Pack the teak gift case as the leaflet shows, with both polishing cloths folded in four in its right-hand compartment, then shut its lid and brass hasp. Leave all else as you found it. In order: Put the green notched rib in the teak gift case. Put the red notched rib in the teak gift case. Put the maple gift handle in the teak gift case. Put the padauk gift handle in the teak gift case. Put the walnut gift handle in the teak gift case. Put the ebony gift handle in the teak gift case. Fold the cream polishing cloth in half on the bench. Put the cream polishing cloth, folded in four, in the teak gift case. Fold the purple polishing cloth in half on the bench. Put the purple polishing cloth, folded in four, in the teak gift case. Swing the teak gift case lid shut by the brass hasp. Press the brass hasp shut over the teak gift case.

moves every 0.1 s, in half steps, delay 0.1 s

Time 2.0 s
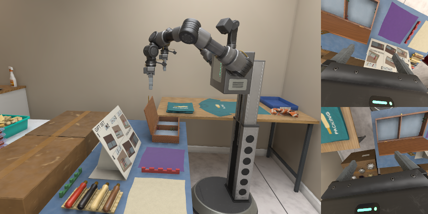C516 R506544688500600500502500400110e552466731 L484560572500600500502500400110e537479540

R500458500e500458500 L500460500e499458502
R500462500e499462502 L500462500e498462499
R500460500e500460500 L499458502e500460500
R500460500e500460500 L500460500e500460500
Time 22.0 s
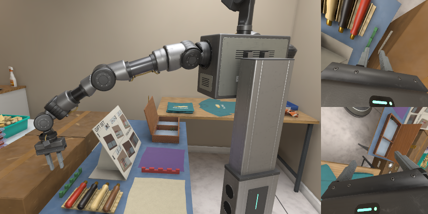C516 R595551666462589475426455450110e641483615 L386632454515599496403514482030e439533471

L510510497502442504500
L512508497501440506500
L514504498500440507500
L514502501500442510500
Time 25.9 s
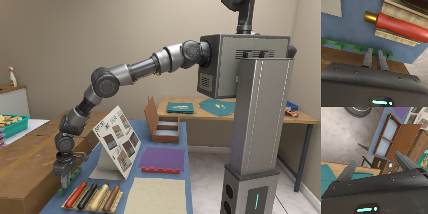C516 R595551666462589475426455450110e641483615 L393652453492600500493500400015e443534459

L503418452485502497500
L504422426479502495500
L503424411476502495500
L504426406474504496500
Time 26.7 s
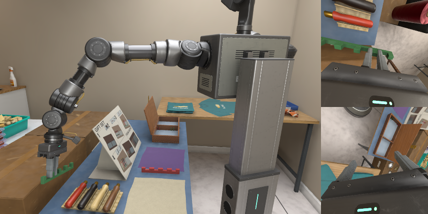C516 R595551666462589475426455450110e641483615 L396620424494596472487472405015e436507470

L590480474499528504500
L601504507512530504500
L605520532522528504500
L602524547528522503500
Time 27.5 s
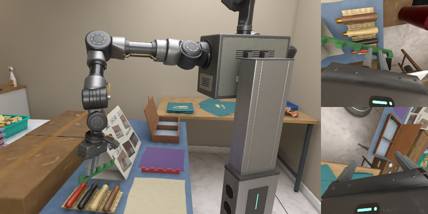C516 R595551666462589475426455450110e641483615 L434620429482598496457488410015e437503469

L590524580534508498500
L588522584531506498500
L584520586527504497500
L582518587522502494500
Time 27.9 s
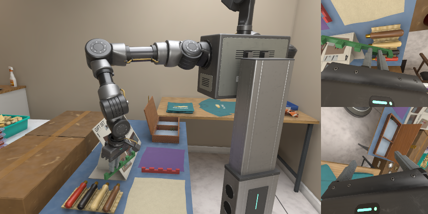C516 R595551666462589475426455450110e641483615 L453625445484597519452509413015e438511461

L580518588519500494500
L578516589516500495500
L577514588514500495500
L576512590512498494500
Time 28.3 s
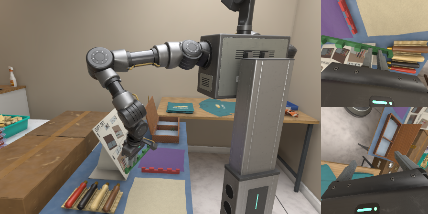C516 R595551666462589475426455450110e641483615 L470629463487594532452523415015e441519456

L575512591509496494500
L573512590508496493500
L570510591505496494500
L566508593505494494500
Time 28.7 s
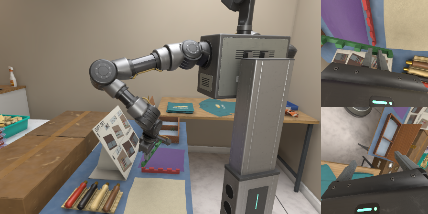C516 R595551666462589475426455450110e641483615 L486631482490592538455530416015e444530452

L562508595504492495500e536580484
L560508598501492496500
L557506598498492496500
L552504602498492496500
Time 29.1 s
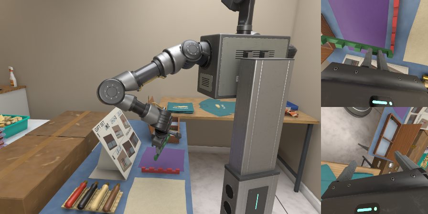C516 R595551666462589475426455450110e641483615 L499633502491592539461533414015e452547450

L546504603497492498500
L542502602497492498500e593622518
L531500580495492496500e619610490
L522500558e640586454
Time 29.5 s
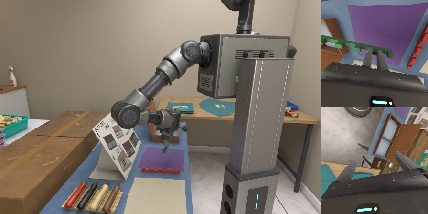C516 R595551666462589475426455450110e641483615 L509634524491593537467532411015e466571454

L512500538497496500500e642560440
L506502532497494500500e620542461
L505502534496494499500e571532497
L509500559493494500500e534542552
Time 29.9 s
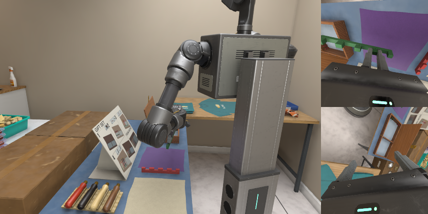C516 R596551666462589475426455450110e641482615 L513634534491594533471529409015e494586446

L515498588488492499500
L518496607485490497500
L519494610485488497500
L517492609485488497500
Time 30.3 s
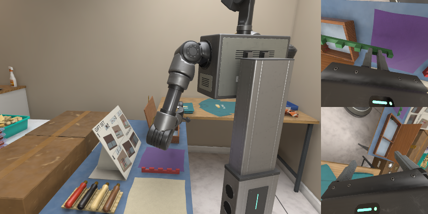C516 R595551666462589475426455450110e641483615 L515634551490596525476522405015e501596465

L514492607482490497500
L512492605481488496500
L511492607481488496500
L510496601485490497500
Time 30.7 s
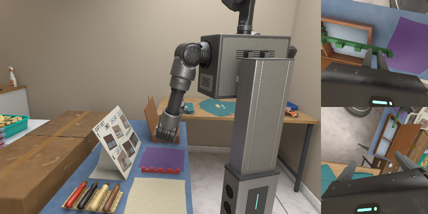C516 R595551666462589475426455450110e641483615 L519633574490599511485510402015e509602496

L510504589487492498500
L506516559
L503526527498498499500
L499524504
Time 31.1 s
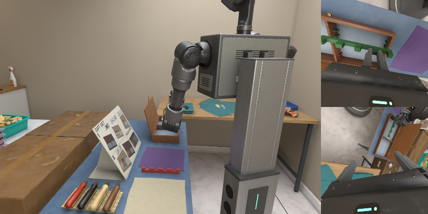C516 R595552666462589475426454450110e641483615 L521634592492600500491500400015e515599518

L498514499
hold
hold
hold
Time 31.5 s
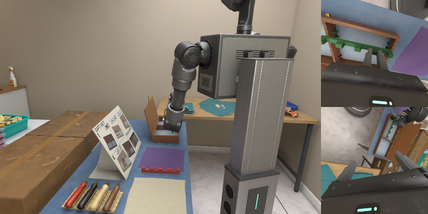C516 R595551666462589475426455450110e641483615 L520638593492600501491500400015e517599518

L501500498
hold
hold
L496502502504500505500
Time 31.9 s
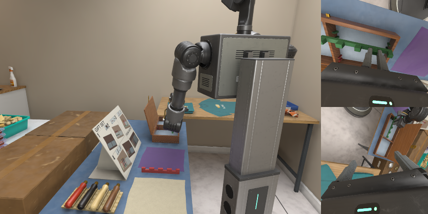C516 R595551666462589475426454450110e641483615 L521638593492600501491500400015e517599518

L493506502507500510500
L490508503508500513500
L491510499509500511500
L494516498507500508500
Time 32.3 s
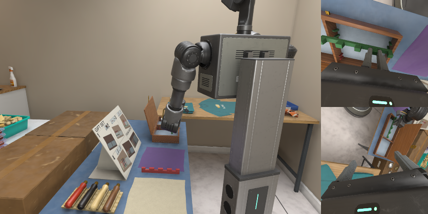C516 R595551666462589475426454450110e641483615 L519639593486599505491503400015e513599516

L498522493
L500522497494500501500
L500522500490500500500
L502520501492500501500
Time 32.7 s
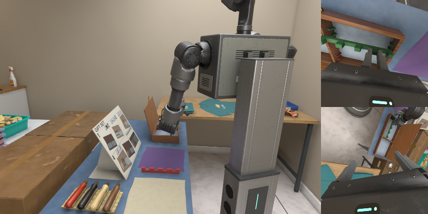C516 R595551666462589475426455450110e641483615 L518643592483598506491504400015e512599515

L500520500496500499500
L503512500
L503506500500500497500
L503504500499500494500
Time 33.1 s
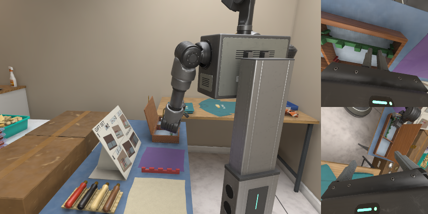C516 R595551666462589475426454450110e641483615 L519647593483599502491500400015e514599516

L502502501499500494500
L502504501499500494500
L500506500500500493500
L497510500499500492500
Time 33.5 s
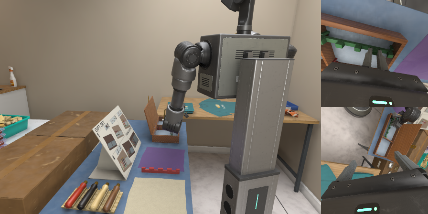C516 R595551666462589475426455450110e641483615 L519647593486599501491500400015e516599516

L497510500499500492500
hold
L499502502
hold
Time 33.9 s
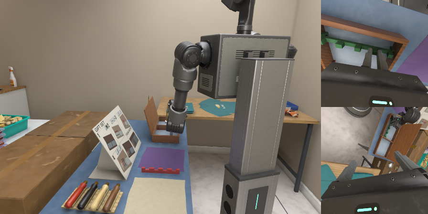C516 R595551666462589475426455450110e641483615 L519649593492600501491500400015e520600516

hold
L499508502
L500514500
L497518500
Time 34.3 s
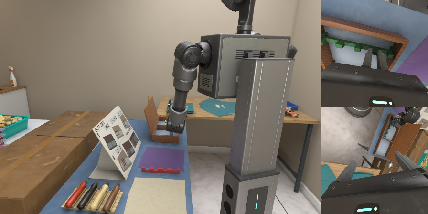C516 R595551666462589475426455450110e641483615 L519649593492600501491500400015e520600516

L497516500500500500515
L497512500
L497512500
hold
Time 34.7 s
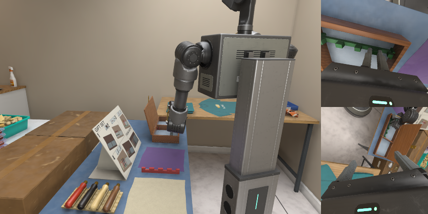C516 R596551665462589475426455450110e641483615 L519652592492600501491500400023e521600516

L500498500
L501480498
L501462498
L496440495503498500500
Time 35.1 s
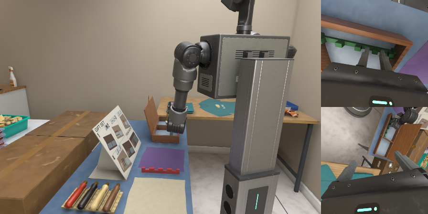C516 R595551666462589475426454450110e641483615 L519652593492600501491500400030e520600515

L489430485504496498505
L473442456512486494500
L459466428520476490500
L450482412524472488500
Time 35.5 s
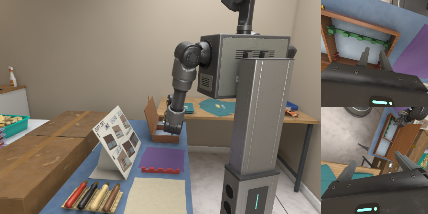C516 R595552666462589475426454450110e641483615 L516639589494600505496505400032e516601511

L448490405527468487500
L450496402524464490500
L456498401522460494500
L464498397515454496500
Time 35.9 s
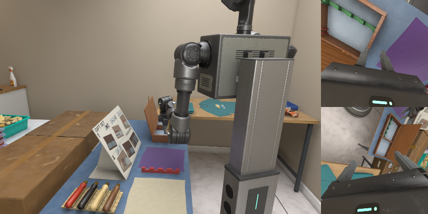C516 R595551665462589475426455450110e641483615 L506636570500597523519522404035e524604487

L476500391508448496500
L488502387502444494500
L499504386496442492500
L510506391493442490500
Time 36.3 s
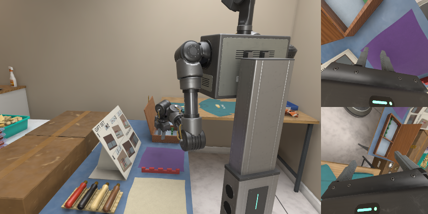C516 R595551666462589475426454450110e641483615 L501635547494595529553528420035e536601466

L519506395489442487500
L526504400488442486500
L527504401486442485500
L524502399485442484500
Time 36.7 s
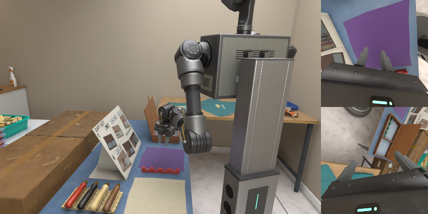C516 R595551666462589475426455450110e641483615 L504636525492598520584517448035e537593445

L515500397481444486500
L497496402468454489500
L478494412459464495500
L463504431457478498500
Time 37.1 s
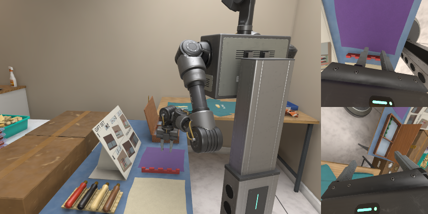C516 R596551666462589475426454450110e641483615 L507636504497600502598503483035e541585434

L463520453461488499500
L476528475476496500500
L491530491
L500522500
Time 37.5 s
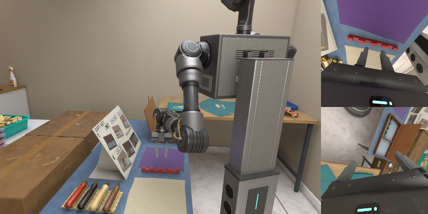C516 R595551666462589475426455450110e641483615 L501639493499597477600500494035e530586434

L502510501
L500504500
hold
hold
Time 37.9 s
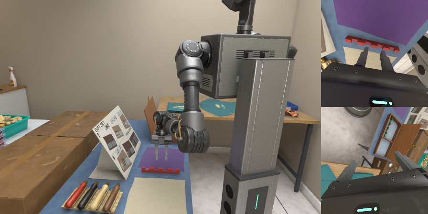C516 R596551666462589475426454450110e641483615 L501642493499597476600500494035e530587435

hold
hold
hold
hold
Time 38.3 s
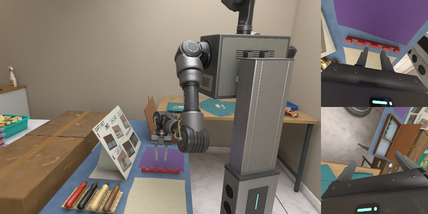C516 R595551666462589475426455450110e641483615 L501642493499597476600500494035e530587435

L499514494
L501528488
L501540486
L501542486
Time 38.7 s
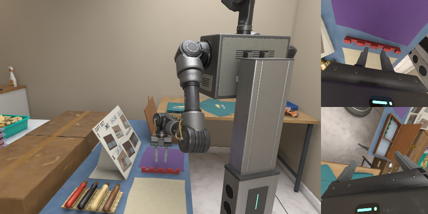C516 R595551666462589475426455450110e641483615 L501645492499597476600500494035e532587434

L501540488
L501534491
L499520494
hold
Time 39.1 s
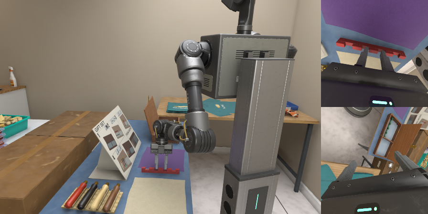C516 R595551666462589475426455450110e641483615 L501653489499597476600500494035e537587435

L500500500
L500500500500500500465
hold
hold
hold
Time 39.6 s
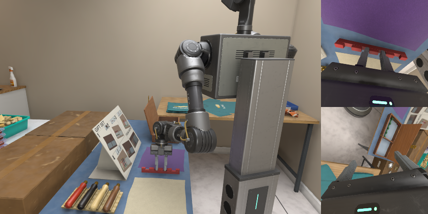C516 R595551666462589475426455450110e641483615 L501655489499597476600500494026e537587436

L500498500
L500484500
L500466503
L503448512503506500500
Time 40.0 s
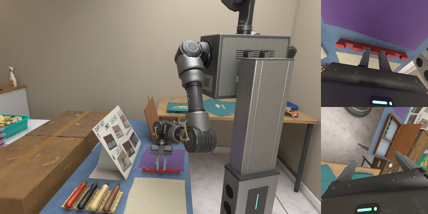C516 R595551666462589475426455450110e641483615 L501653489499597476600500494025e537587435

L506440529507510500500
L510456554510518500500
L515480575514526498500
L517496589517530497500
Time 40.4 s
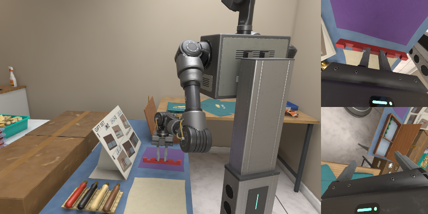C516 R595551666462589475426455450110e641483615 L502643495497598481599501486025e532586434

L519500593520532497500
L523498591517534497500
L524496589516534499500
L525494585513534502500
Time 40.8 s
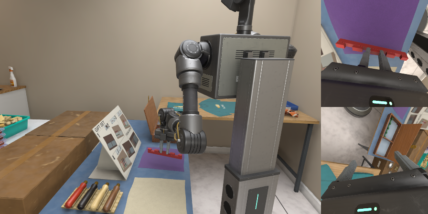C516 R595551666462589475426455450110e641483615 L505642512496600492594501467025e530592443

L526490580509536504500
L526488573507536508500
L526486566506534509500
L525484560503534512500
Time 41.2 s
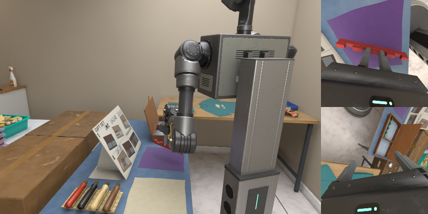C516 R595551666462589475426455450110e641483615 L511640531491600502580508441025e522597453

L522482555504534515500
L516482556501534516500
L511484563499534514500
L501484573499534512500
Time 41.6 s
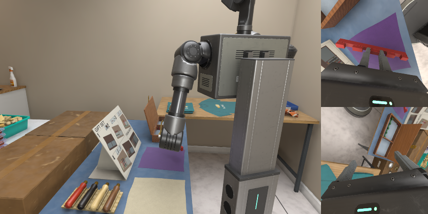C516 R595551666462589475426455450110e641483615 L516637544482598508561518423025e510599465

L492484583497536508500
L481486590494536505500
L474488597492534504500
L465490598492532504500
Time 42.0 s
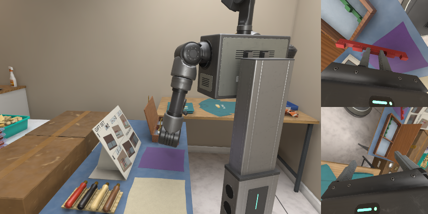C516 R595551666462589475426455450110e641483615 L514634561478597510538518409025e511602482

L459490601490530503500
L455490599488528503500
L455492596488528503500
L456492591488528503500
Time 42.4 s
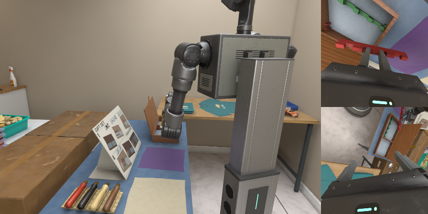C516 R595551666462589475426455450110e641483615 L506632582478597507517511402025e513602504

L458494588489528502500
L460500579490524503500
L464508570492520504500
L479520542496510502500
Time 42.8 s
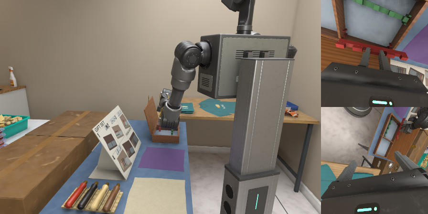C516 R595551666462589475426455450110e641483615 L497631601477597503497502400025e511596524

L493526517500504500500
L499522502
L500510497
L500504497500500500500
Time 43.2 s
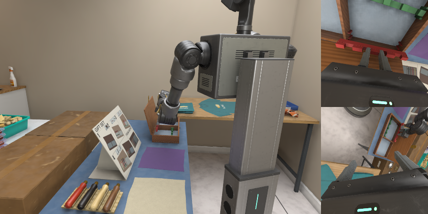C516 R595551666462589475426455450110e641483615 L494636607476597502491500400025e509593529

hold
hold
hold
hold
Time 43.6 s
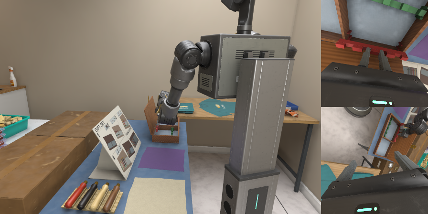C516 R595551666462589475426455450110e641483615 L494636607477597502491500400025e509593529

hold
hold
L497502500504500505500
L493504502507500510500
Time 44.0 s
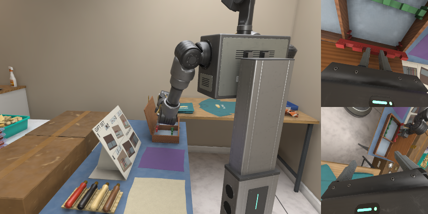C516 R595551666462589475426455450110e641483615 L494636607476597502491500400025e509593529

L490506500508500513500
L491510499509500511500
L494518495507500508500
L496524495
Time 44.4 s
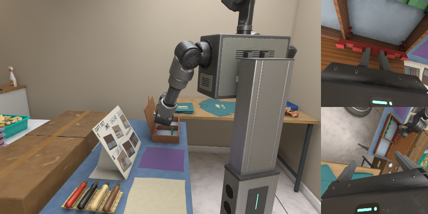C516 R595551666462589475426455450110e641483615 L492638607468594508491505401025e504593526

L500526497496500499500
L501524498490500500500
L502522501492500501500
L502522501494500501500
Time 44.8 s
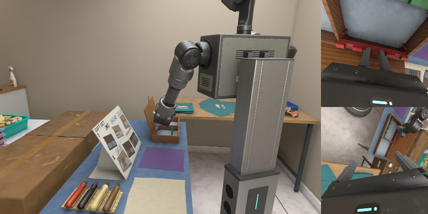C516 R595551666462589475426455450110e641483615 L492644606467594504491502400025e503593526

L502514501497500498500
L504504501499500494500
L504504498
L503502500501500496500
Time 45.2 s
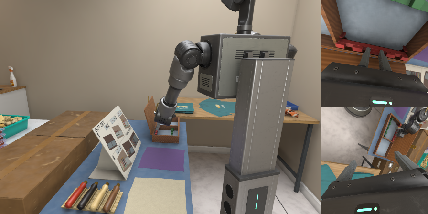C516 R595551666462589475426455450110e641483615 L493646606469595503491500400025e504592528

L500504500499500494500
L498506499499500492500
L498508499499500492500
L498510499500500493500
